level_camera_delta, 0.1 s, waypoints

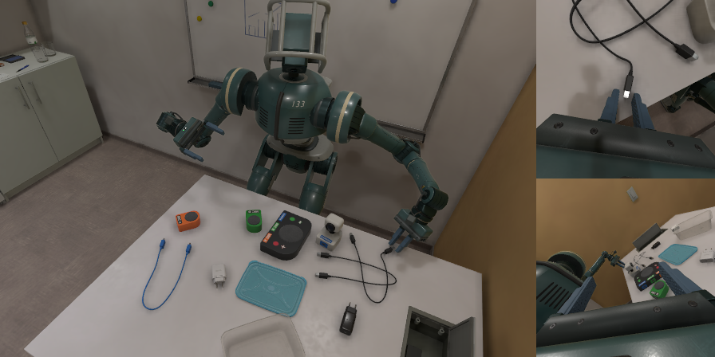R -180 632 927, 83 8 -56, -53 42 -73, 110. L 463 885 712, -40 90 -19, -44 -1 90, 23. Base. Camera 907, 2 64 77, 100 -3 0

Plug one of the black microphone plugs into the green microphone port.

L500506500500500500500
